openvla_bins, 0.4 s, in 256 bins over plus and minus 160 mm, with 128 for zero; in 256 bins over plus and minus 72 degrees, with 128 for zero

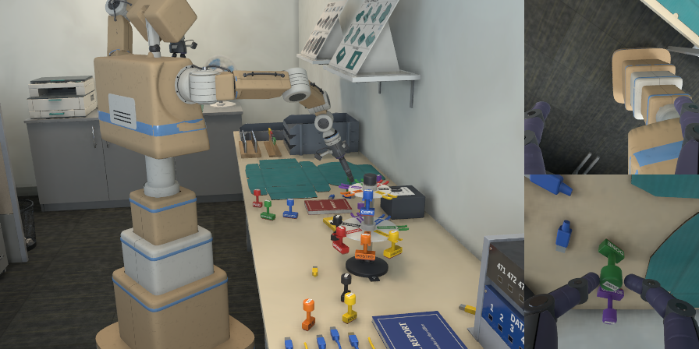R 327 8 1886, 44 85 27, -2 -30 96, 25, tips 0 -21 146, 0 21 147. L -334 -396 2066, 2 96 29, 65 21 -73, 126, tips 0 75 146, 0 -74 147. Base. Camera 635, -3 -96 -29

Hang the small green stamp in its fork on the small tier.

128 128 128 128 128 128 12 128 130 127 128 124 127 128 128 128 128 128 128 255 128 128 128 128 128 128 128 128 128
